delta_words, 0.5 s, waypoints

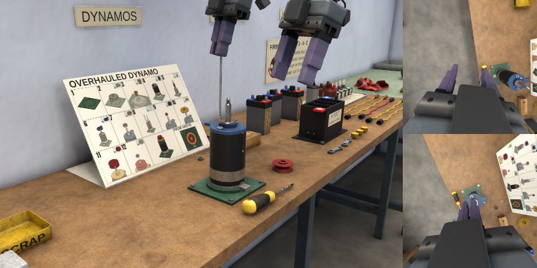R 39 79 875, -22 96 -18, -62 0 79, 8. L 155 101 655, -30 94 -18, -50 0 86, 56. Base. Camera 427, 0 30 95, 100 1 0

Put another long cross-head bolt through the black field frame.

R left 2 down 104 near 1 tipaway 1 close 8 L right 0 tipaway 0
